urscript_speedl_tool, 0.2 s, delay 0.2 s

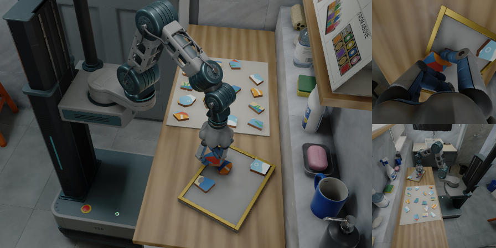R 109 977 825, 0 100 0, 57 0 -82, 0, tips 0 22 127, 34 0 159, 0 -18 94, -33 0 159. Base. Camera 1047, 1 71 71, 100 -2 0

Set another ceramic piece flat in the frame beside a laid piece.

speedl(in_tool([-0.112, 0.135, 0.028, 0.02, -0.03, -0.34]), a=5)
rq_move(255)
set_thumb([0.000, 0.000, 0.000])
set_index([0.000, 0.000, 0.000])
set_middle([0.000, 0.000, 0.000])
set_ring([0.000, 0.000, 0.000])
set_base([0.000, 0.000, 0.00])
